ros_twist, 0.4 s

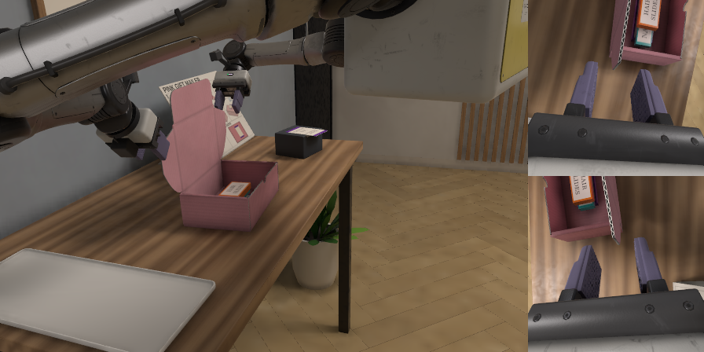R 644 -213 984, -29 66 -70, 92 38 -2, 40. L 489 162 983, 26 -67 -69, -93 -38 2, 40. Base. Camera -195 646 1207, 61 -72 -34, -78 -63 -5

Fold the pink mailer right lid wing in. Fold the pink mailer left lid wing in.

right_twist: {linear: {x: -0.025, y: 0.064, z: -0.066}, angular: {x: 0.00, y: 0.00, z: 0.00}}
right_gripper: {position: 0.012}
left_twist: {linear: {x: 0.022, y: -0.063, z: -0.066}, angular: {x: -0.01, y: 0.00, z: 0.01}}
left_gripper: {position: 0.012}
cmd_vel: {linear: {x: 0.000, y: 0.000}, angular: {z: 0.000}}
